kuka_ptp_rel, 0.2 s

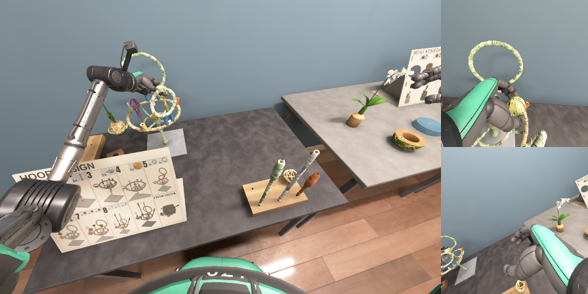R joints 10 43 47 119 85 -91 47, 408 -380 485, 29 79 -54, 94 -34 0, 53, tips 15 13 124, 24 81 125, 7 81 125, -10 40 66, -21 39 59. L joints 43 30 -14 82 37 -61 58, 685 268 315, 37 -58 -72, -83 -55 1, 41, tips 15 -18 124, 24 -74 125, 7 -76 126, -10 -41 64, -22 -39 59. Torso joints 305. Base. Head 3 45. Camera 109 4 638, 66 3 -75, 4 -100 0

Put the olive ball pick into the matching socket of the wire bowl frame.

R: GRIP(53.3)
L: PTP_REL {A1 -0.35, A2 -0.05, A3 0.03, A4 -0.39, A5 0.05, A6 0.63, A7 -0.31}
L: GRIP(38.2)
